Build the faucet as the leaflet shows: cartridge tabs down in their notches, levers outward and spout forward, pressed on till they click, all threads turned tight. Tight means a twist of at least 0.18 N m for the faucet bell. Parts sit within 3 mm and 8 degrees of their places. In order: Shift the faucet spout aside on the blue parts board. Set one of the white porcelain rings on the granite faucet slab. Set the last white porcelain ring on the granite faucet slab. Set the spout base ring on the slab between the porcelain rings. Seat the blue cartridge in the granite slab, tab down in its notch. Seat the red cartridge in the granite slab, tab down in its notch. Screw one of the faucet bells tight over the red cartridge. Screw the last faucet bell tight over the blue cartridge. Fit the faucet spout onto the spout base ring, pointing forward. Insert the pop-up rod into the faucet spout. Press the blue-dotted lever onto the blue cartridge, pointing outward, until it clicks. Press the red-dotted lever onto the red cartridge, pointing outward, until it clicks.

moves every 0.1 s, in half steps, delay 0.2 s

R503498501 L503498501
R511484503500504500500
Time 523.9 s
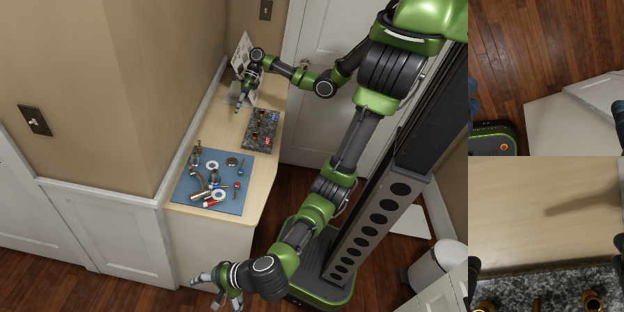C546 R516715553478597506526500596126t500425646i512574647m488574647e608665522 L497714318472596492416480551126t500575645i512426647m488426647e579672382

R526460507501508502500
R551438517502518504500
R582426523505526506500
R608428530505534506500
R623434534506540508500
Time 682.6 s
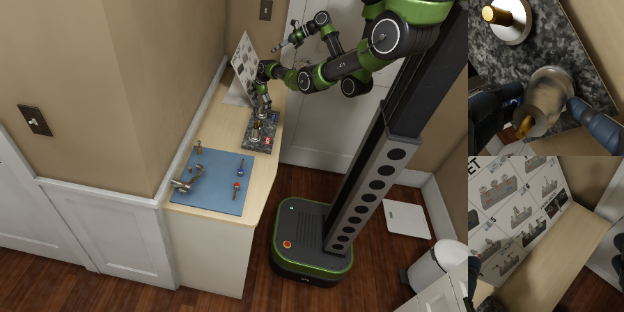C546 R572671616466577554585500553126t500425646i512574647m488574647e640667525 L546730563518596476440530575042t500529645i512470646m488470646e581642490

L499498494500424500500
L498498492500390500500
L498498490500368500500
L498498490500356502500
L500498490500350502500
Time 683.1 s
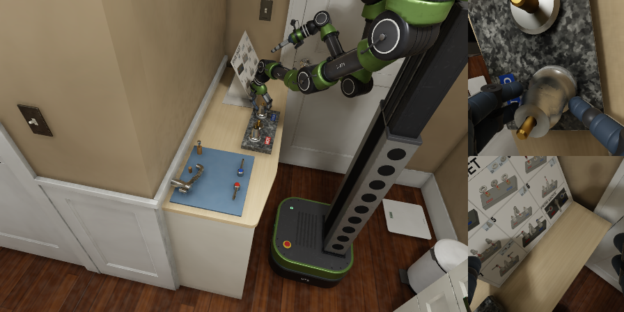C546 R572671616466577554585500553126t500425646i512574647m488574647e640667525 L546730563527595486416530544044t500531646i512469646m488470646e581642490

L502498491500348502500
L502498491499348502500
L502498493499350502500
L504498493498350500500
L506498492500350500500
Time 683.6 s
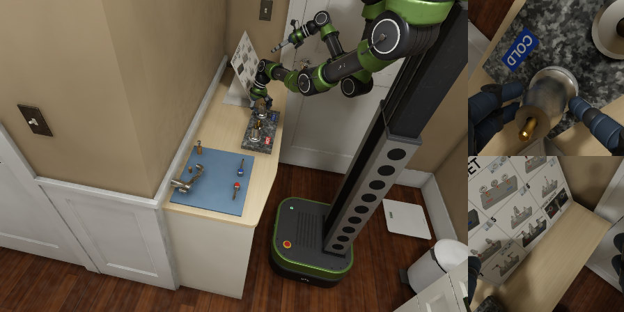C546 R572671616466577554585500553126t500425646i512574647m488574647e640667525 L546730562526595515418530451044t500531646i512469646m488470646e581643488

L509498494500348500500
L507498494500348500500
L507498496498350500500
L507498496498350499500
L508498498498350499500
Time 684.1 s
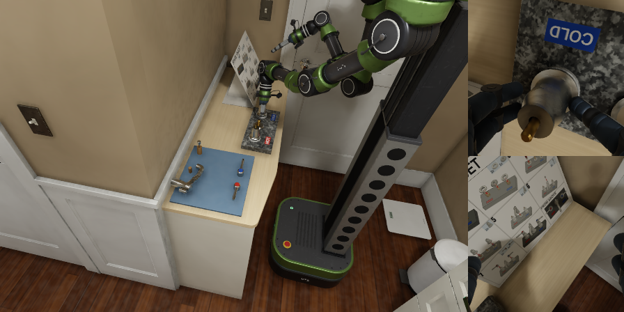C546 R572671616466577554585500553126t500425646i512574647m488574647e640667525 L546730562500595530499530405044t500531646i512469646m488470646e581643488

L508498500500348500500
L506498501500348500500
L507498502500348500500
L505498503500350498500
L503498503500350498500
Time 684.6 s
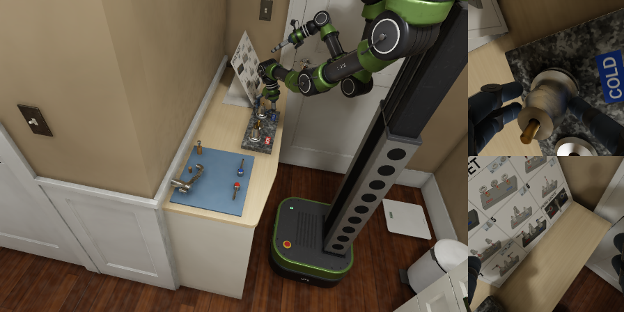C546 R572671616466577554585500553126t500425646i512574647m488574647e640667525 L547730562474595516581530450044t500531646i512469646m488470646e581643488

L501498504502350500500
L501498504502348500500
L500498502502348500500
L499498502502348500500
L496498501500350500500
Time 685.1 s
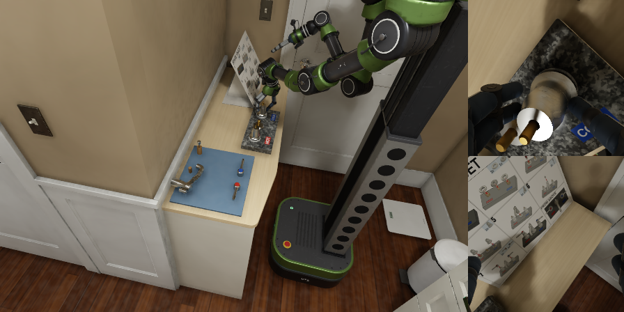C546 R572671616466577554585500553126t500425646i512574647m488574647e640667525 L546730563473595486585530544044t500531646i512469646m488470646e581642489

L496498501500350500500
L496498501502360500500
L498498500502376501500
L498498500502408501500
L500498500502444501500
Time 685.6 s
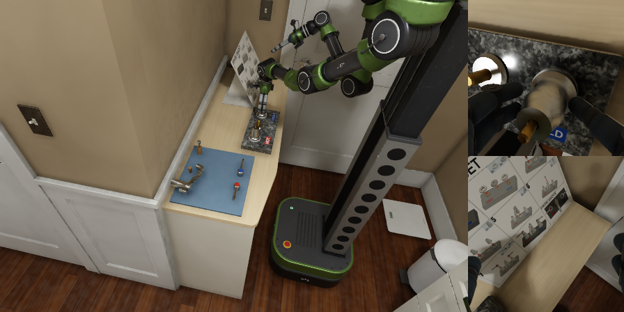C546 R572671616466577554585500553126t500425646i512574647m488574647e640667525 L546730563495595470517530594044t500531646i512469646m488470646e581642490

hold
L501498498500492500500
hold
hold
hold
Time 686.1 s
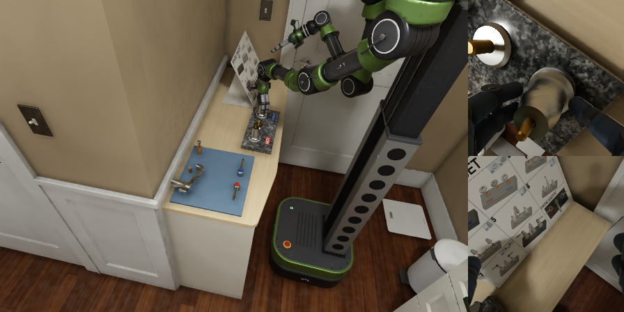C546 R572671616466577554585500553126t500425646i512574647m488574647e640667525 L546730563507596471477529593044t500531646i512469646m488470646e581642489

hold
hold
L503498495
hold
L503498495
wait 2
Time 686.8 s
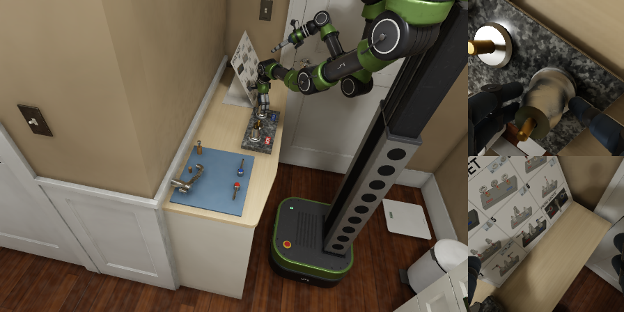C546 R572671616466577554585500553126t500425646i512574647m488574647e640667525 L546730563507596471477530593044t500531646i512469646m488470646e581642489

Lt500495500i500503501m500504501
Li500504501
Lt500495500i500504500m500505500
Lt500495500i500505500m500506500
Lt500500499i500505500m500506500
Li500505500m500501500
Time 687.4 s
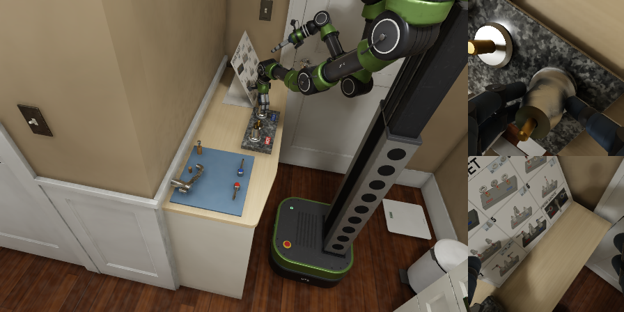C546 R572671616466577554585500553126t500425646i512574647m488574647e640667525 L546730563507596471478530593037t500527646i512473647m488474647e581642489

Lt500495499i500502500m500503499
Lt500489497i500505498m500507497
Lt500485496i500508497m500510497
Lt500488497i500506498m500509498
L501496498500504500500i500506498
L503496497500528500500
L505496497500556500500t500490497i500507498m500509497
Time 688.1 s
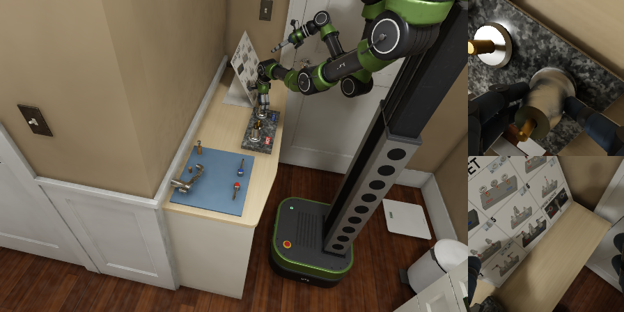C546 R572671616466577554585500553126t500425646i512574647m488574647e640667525 L546730563507596471478530593032t500525645i512476646m488475647e581642489

L507498496500594500500
L509498496500622500500t500489497m500509497
L509498494500640500500t500487496i500508498m500510497
L508498492500648500500t500485496i500509498m500511497
L508498492500652500500
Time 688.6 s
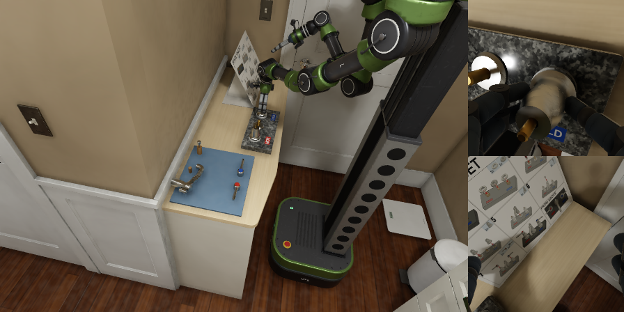C546 R572671616466577554585500553126t500425646i512574647m488574647e640667525 L546730563495595471516530594033t500526645i512476646m488476647e581643489

L506498490500652498500
L505498488500652498500i500509497
L503498489500652498500
L501498487500652498500
L499498488498652500500
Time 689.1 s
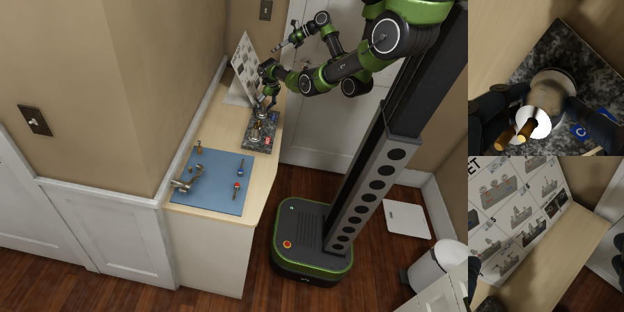C546 R572671616466577554585500553126t500425646i512574647m488574647e640667525 L547730563471595492592530527032t500525645i512477646m488476647e582643488

L497498488498652500500
L497498488498652500500
L495498489498652500500
L494498491498650500500
L492498492499650502500
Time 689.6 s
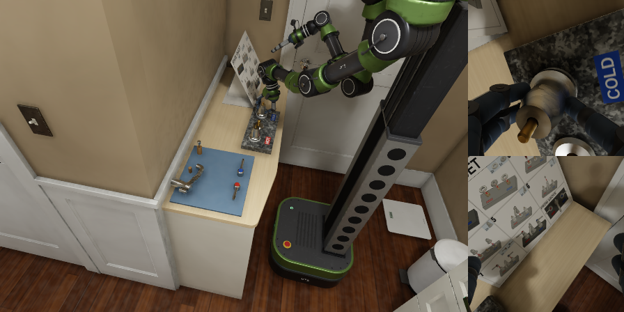C546 R572671616466577554585500553126t500425646i512574647m488574647e640667525 L547730562479595521570530435032t500525645i512477646m488476647e582644488

L492496494499650502500
L491496496500652502500
L491496498500652502500
L492498500500652502500
L492498502500652502500
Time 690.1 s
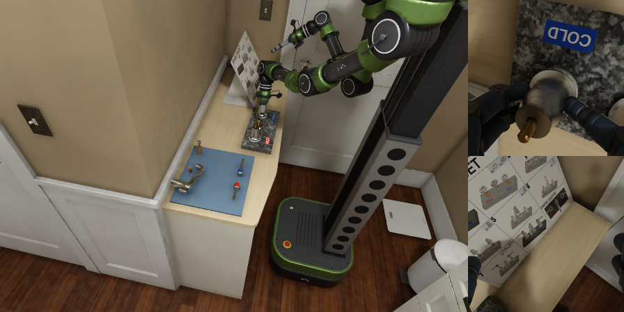C546 R572671616466577554585500553126t500425646i512574647m488574647e640667525 L546731562504595530490530405032t500525645i512476646m488476647e581643488

L495496503500650502500
L495496505500650502500
L497498505500650502500
L499498506500652500500
L501498506502652500500
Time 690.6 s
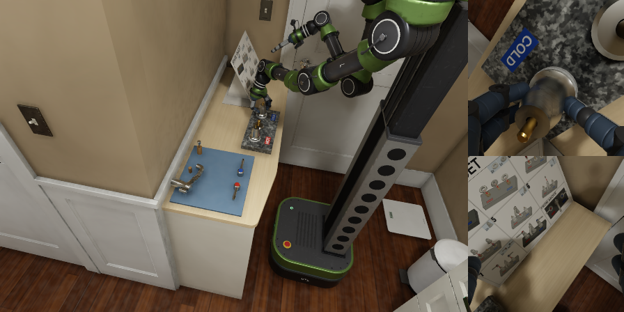C546 R572671616466577554585500553126t500425646i512574647m488574647e640667525 L545731562528595509410530468032t500525645i512476646m488476647e581642489

L503496505502648500500
L503498503502632500500
L505498503502610501500
L502498501502574501500
hold
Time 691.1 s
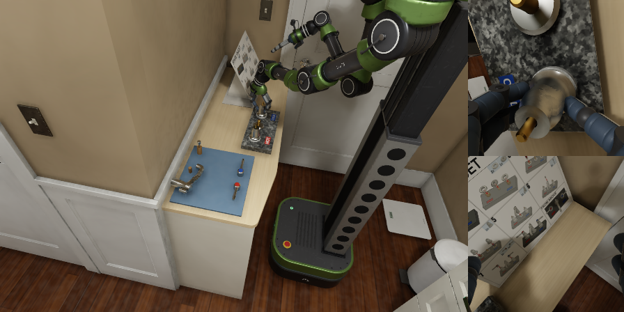C546 R572671616466577554585500553126t500425646i512574647m488574647e640667525 L545731563524595481424530558032t500525645i512476646m488476647e581642490

L501496498
hold
hold
hold
Lt500493498i500506498m500506498
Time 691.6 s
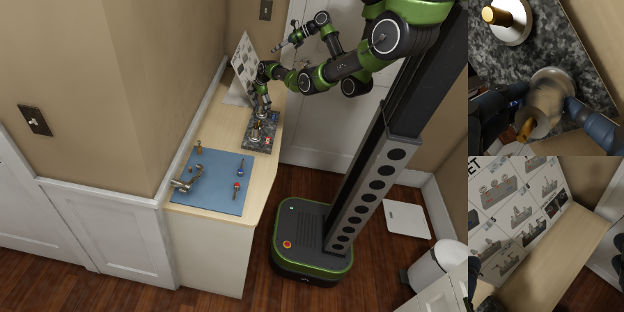C546 R572671616466577554585500553126t500425646i512574647m488574647e640667525 L546731563518596477440529575032t500524645i512476646m488475647e581642489

Lt500501500i500501500m500501500
Lt500502500i500499500m500499500
Lt500502500i500497500m500497500
Lt500503500i500496500m500496500
Lt500504500i500495500m500495500
Lt500504500i500497500m500497500
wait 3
L501498496500486500500
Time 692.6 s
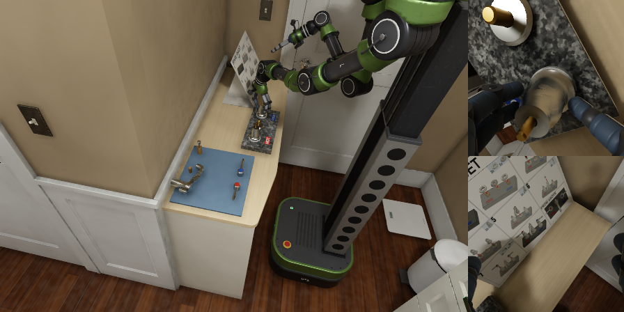C546 R572671616466577554585500553126t500425646i512574647m488574647e640667525 L545730563518596477440529575045t500531645i512470647m488469647e581642489

L501498496500460500500
L499498494500424500500
L498498492500392500500
L498498490500368500500
L498498490500356500500
L500498490500352500500
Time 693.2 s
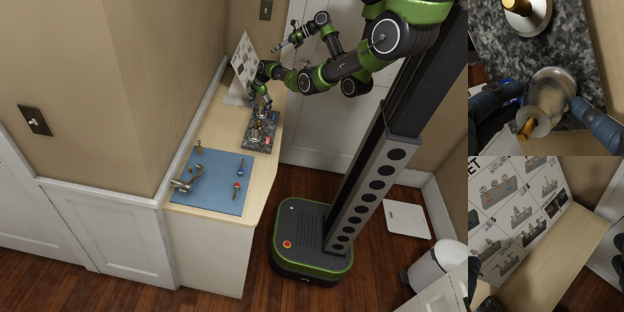C546 R572671616466577554585500553126t500425646i512574647m488574647e640667525 L546730563525595484420530552045t500531645i512470647m488469647e581642489

L500498492499350502500
L502498491499350502500
L504498493499350502500
L506498492500350500500
L506498492500352500500
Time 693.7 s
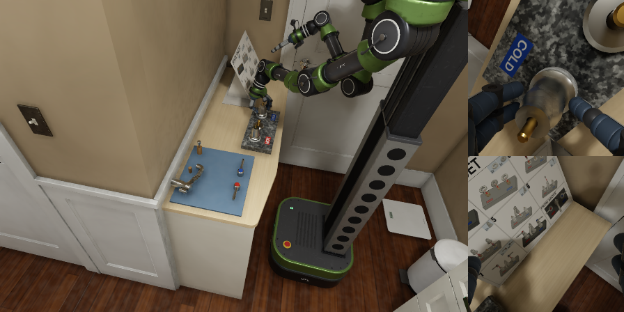C546 R572671616466577554585500553126t500425646i512574647m488574647e640667525 L546730562527595512413530461045t500531645i512470647m488469647e581643488

L506498492500352500500
L507498494498352500500
L507498496498350499500
L508498498498350499500
L508498498500350498500
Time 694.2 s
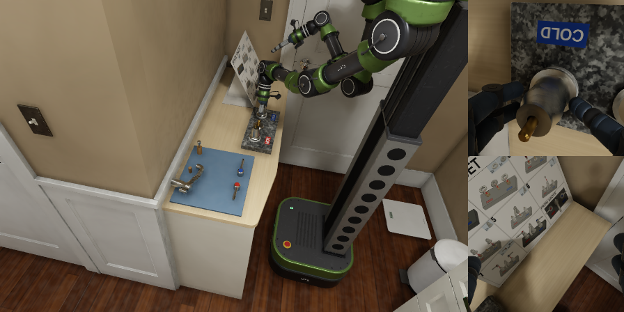C546 R572671616466577554585500553126t500425646i512574647m488574647e640667525 L546730562504595530487530406045t500531645i512470647m488469647e582644488

L508498498500350500500
L506498501500350500500
L506498501500350500500
L505498503500352498500
L505498503500352498500
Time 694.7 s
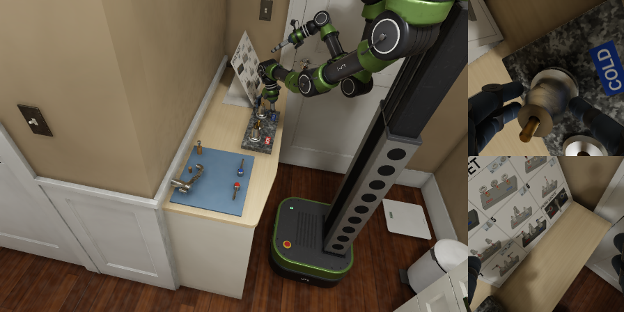C546 R572671616466577554585500553126t500425646i512574647m488574647e640667525 L547730562477595519574530440045t500531645i512470647m488469647e582644488

L503498503500350498500
L501498504500350500500
L499498504502360500500
L499498502502378500500
L500498502502410500500
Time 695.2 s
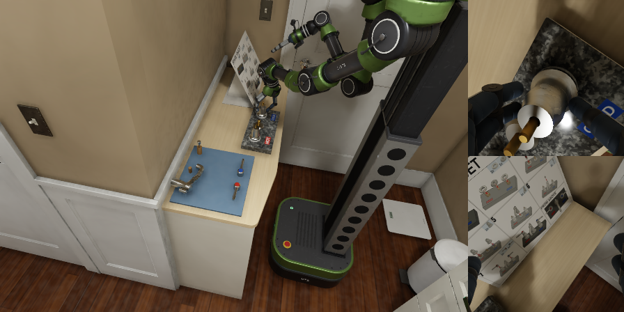C546 R572671616466577554585500553126t500425646i512574647m488574647e640667525 L547730562472595490590530531045t500531645i512470647m488469647e581643489

L502498500502446500500
hold
hold
hold
hold
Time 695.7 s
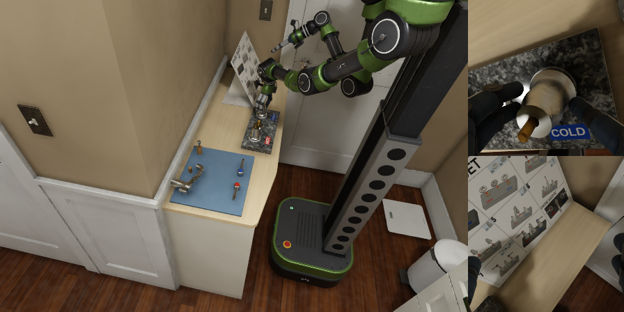C546 R572671616466577554585500553126t500425646i512574647m488574647e640667525 L547730563483596477557529576045t500531645i512470647m488469647e581643489

Lt500496500i500504500m500505499
Lt500495500i500505500m500506499
Li500505500
Lt500495500i500505500m500505500
Lt500501500i500505500m500499500
Lt500498500i500502500m500501500
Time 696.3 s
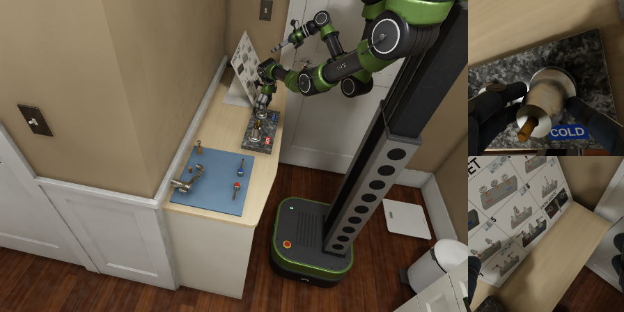C546 R572671616466577554585500553126t500425646i512574647m488574647e640667525 L547730563483596477557529577038t500528645i512473647m488473646e581643489

Lt500492498i500505499m500506499
Lt500487496i500509497m500510497
L501498498500504500500t500490497i500507497m500507498
L501498496500526500500t500490497i500508497m500508498
L503498495500556500500i500508498
L504498493500594502500
L504498491500622502500
L503498489500640500500t500488497i500509498m500508498
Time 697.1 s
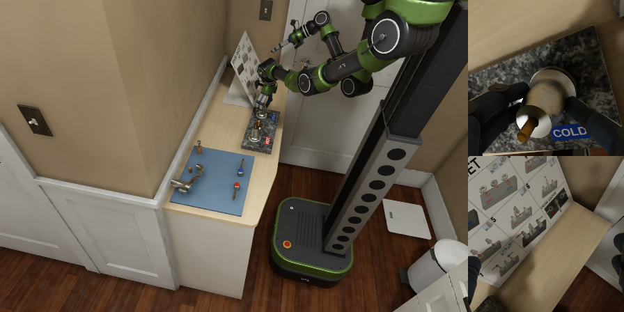C546 R572671616466577554585500553126t500425646i512574647m488574647e640667525 L547730563481596478562529573034t500526645i512476646m488475646e581643488

L503498489500648500500t500487497i500510498m500509498
L502498489498652500500t500485496i500511497m500510497
L499498488498652500500
L497498488498652500500
L495498489498652500500
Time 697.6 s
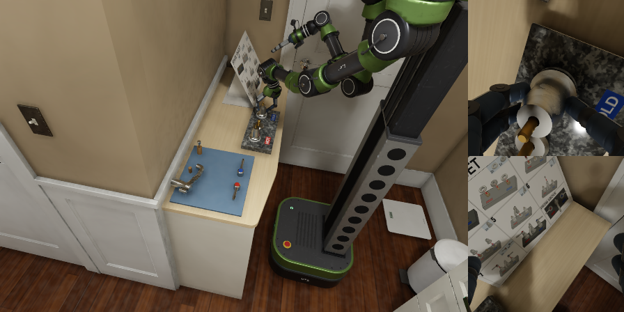C546 R572671616466577554585500553126t500425646i512574647m488574647e640667525 L547730562470595503595530493033t500526645i512477647m488476646e582644488

L496498491498650500500
L494498491498650500500
L492498494498650500500
L493498496500648500500
L493498496500634502500
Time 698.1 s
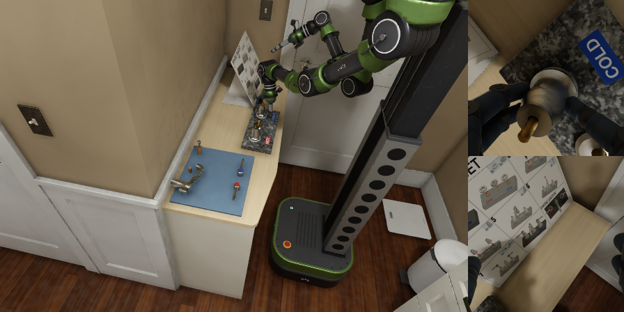C546 R572671616466577554585500553126t500425646i512574647m488574647e640667525 L547731562485595526551530420033t500526645i512476647m488476646e581643488

L497498497500612502500
L499498496500576502500t500487496i500514496m500508498
hold
hold
Li500517495
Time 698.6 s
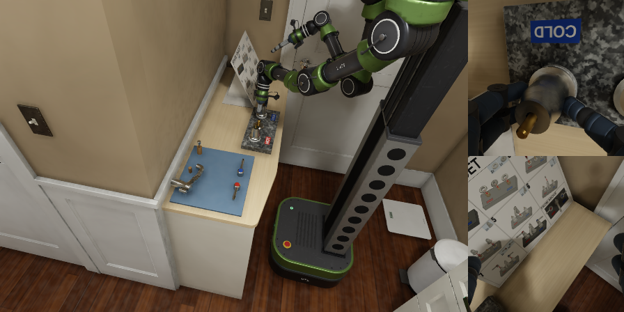C546 R572671616466577554585500553126t500425646i512574647m488574647e640667525 L545731562510595528469530410032t500524645i512474647m488477646e581643488

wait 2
Lt500494499i500509498m500503500
Lt500501500i500501500m500501500
Lt500502500i500499500m500499500
Lt500503500i500497500m500497500
Lt500503500i500496500m500496500
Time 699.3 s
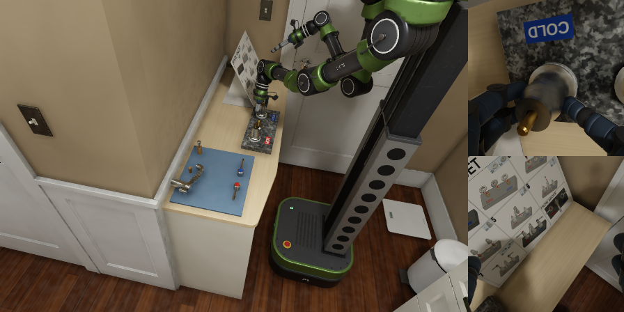C546 R572671616466577554585500553126t500425646i512574647m488574647e640667525 L545730562513596526458529414032t500524645i512473648m488478646e581643488

Lt500506500i500495499m500493499
Li500497499m500493500
Lt500504501m500493500
Lm500497501
Lm500500501
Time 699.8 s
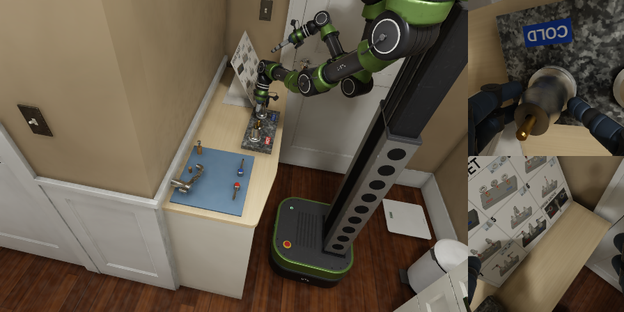C546 R572671616466577554585500553126t500425646i512574647m488574647e640667525 L546731561513596526458529414045t500531645i512468647m488470646e581643488

L501486498t500501500i500501500m500501500
L501462498
L501432496
L498404490
L484404469500494502500
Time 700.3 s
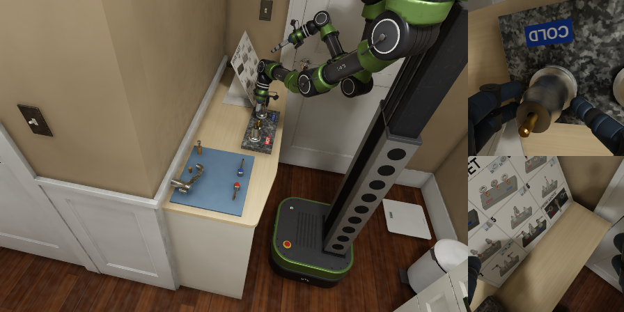C546 R572671616466577554585500553126t500425646i512574647m488574647e640667525 L546730561513596526458530414048t500533645i512468647m488468647e581644487

L463428435503482505500
L444458405504468509500
L433480387507458511500
L430492381507454513500
L430498381506452515500
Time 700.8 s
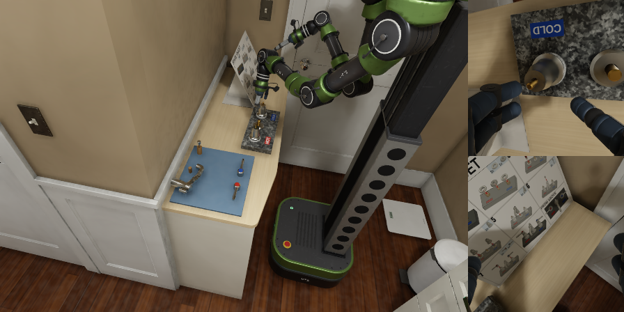C546 R572671616466577554585500553126t500425646i512574647m488574647e640667525 L542714556510595528461530413048t500533645i512468647m488468647e583651478

L430502381504452516500
L430504383504452516500
L430504383504450516500
L430506383502450516500
L428506384500450518500
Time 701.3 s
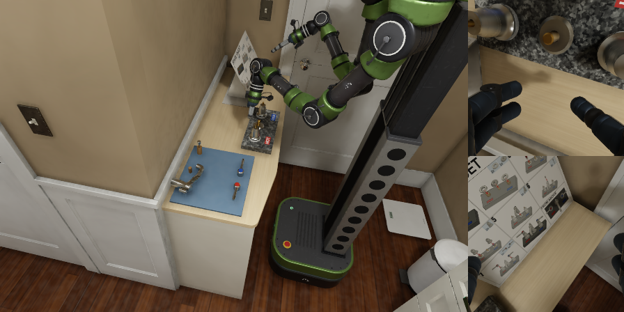C546 R572671616466577554585500553126t500425646i512574647m488574647e640667525 L528713534492594532487531406048t500533645i512468647m488468647e586660461

L428508384498452517500
L428510384498452517500
L428510384498452517500
L430512383496452517500
L429512386494452518500
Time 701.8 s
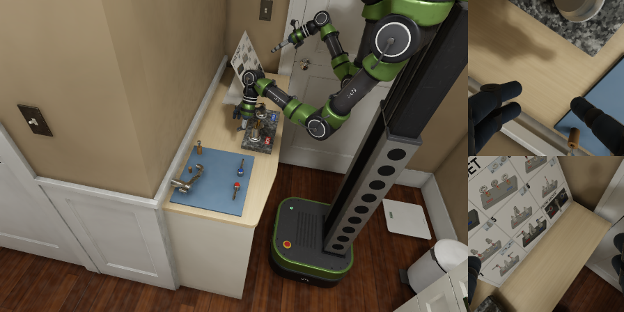C546 R572671616466577554585500553126t500425646i512574647m488574647e640667525 L511715509470592526518533407048t500533645i512468647m488468647e587663451

L429514386494450516500
L429516386494450516500
L429516386491450515500
L429518386491452515500
L427520386489452513500
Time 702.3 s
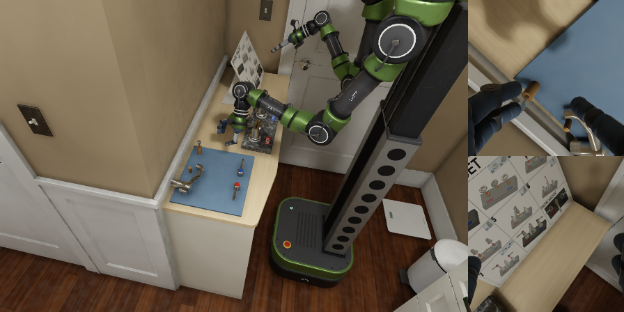C546 R572671616466577554585500553126t500425646i512574647m488574647e640667525 L496717486454588511544534417048t500533645i512468647m488468647e586664446

L427522388489452513500
L428526390487452514500
L428530392486452512500
L437534404488458511500
L450536424492466508500
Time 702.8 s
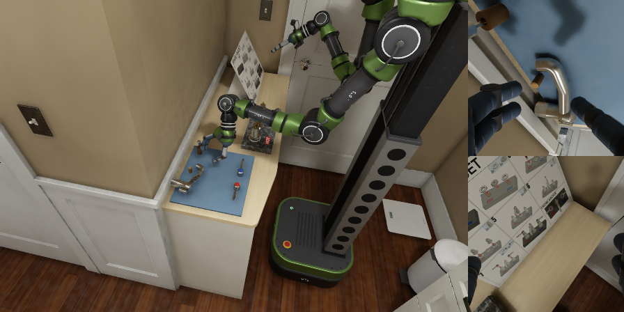C546 R572671616466577554585500553126t500425646i512574647m488574647e640667525 L481722463446583488566533433048t500533645i512468647m488468647e578661445

L469530450495478505500
L485518473
hold
hold
hold
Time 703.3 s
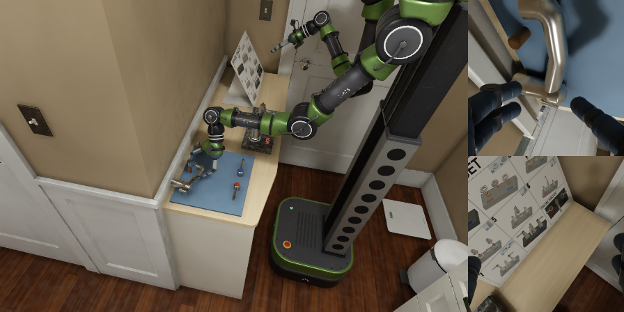C546 R572671616466577554585500553126t500425646i512574647m488574647e640667525 L472728449446579472578534447048t500533645i512468647m488468647e567657446

hold
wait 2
L500500500
L500500502
hold
hold
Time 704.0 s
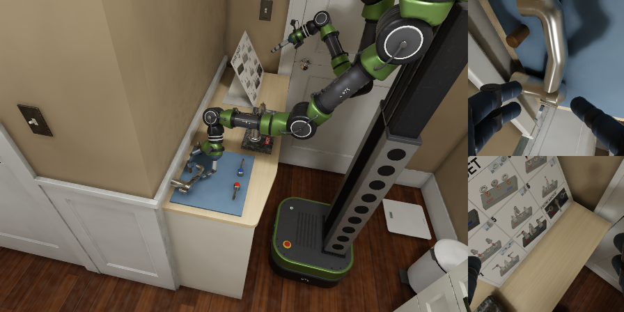C546 R572671616466577554585500553126t500425646i512574647m488574647e640667525 L471729448446579471578534447048t500533645i512468647m488468647e567657446

hold
hold
L495518495498500499500t500495500i500506500m500505500
L490538492
L485554489t500495500m500505500
L485558489t500495499i500504499m500504499
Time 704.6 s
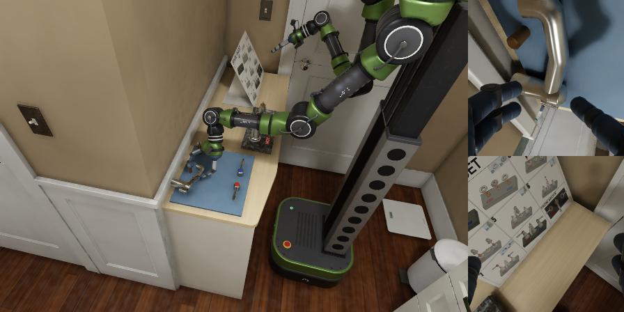C546 R572671616466577554585500553126t500425646i512574647m488574647e640667525 L471729449446579471578533447046t500532645i512469647m488469647e566656446

L485552489t500486496i500511497m500510497
L489542490t500499500i500500499m500501500
L494526493t500503501i500497501
Lt500507502
hold
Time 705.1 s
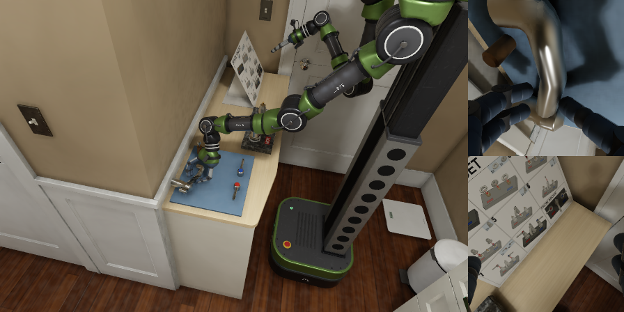C546 R572671616466577554585500553126t500425646i512574647m488574647e640667525 L468740447447579470578532447025t500521643i512479645m488478645e557650448

hold
L504502499500500498500
Lt500503501
hold
hold
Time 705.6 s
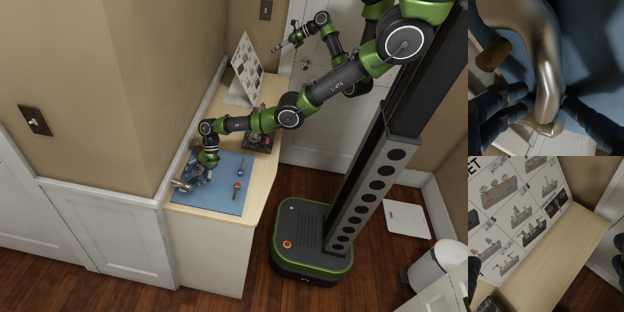C546 R572671616466577554585500553126t500425646i512574647m488574647e640667525 L467741447447579470578532447034t500525645i512474647m488475646e555649449

Lt500504501
hold
hold
Lt500497501i500506500m500504500
hold
Lt500496500m500504500
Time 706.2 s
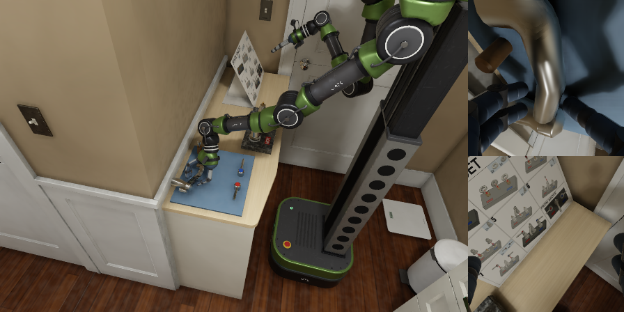C546 R572671616466577554585500553126t500425646i512574647m488574647e640667525 L467741447448580470579531447034t500526645i512474647m488475646e554648449

Lt500495500i500506500m500504500
Lt500495500i500506500m500504500
Lt500496500m500504500
Lt500501500i500501499m500504500
Lt500498500i500503499m500501500
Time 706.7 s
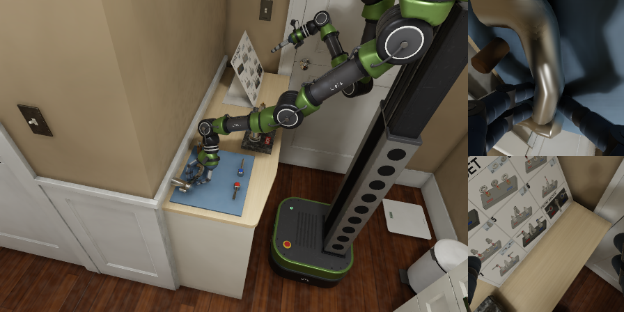C546 R572671616466577554585500553126t500425646i512574647m488574647e640667525 L468742447448580470579531447021t500519645i512482647m488480646e554648449

Lt500483493i500515495m500512496
Lt500469484i500525489m500522490
Lt500464477i500531484m500529486
Lt500465478i500531484
Lt500466479
hold
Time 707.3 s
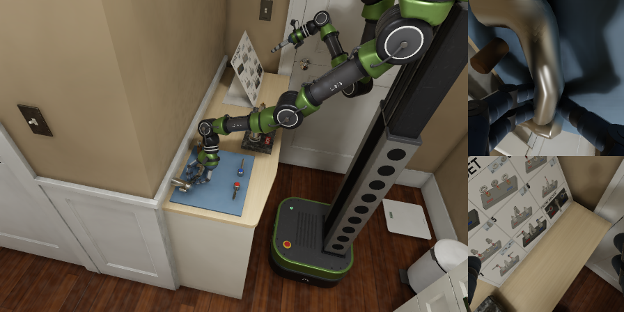C546 R572671616466577554585500553126t500425646i512574647m488574647e640667525 L468742447448580470579532447016t500516644i512483647m488483646e554648449

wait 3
L502494500
hold
hold
Lt500467480
Lt500472485i500527487m500524489
Lt500476488i500524489m500521491
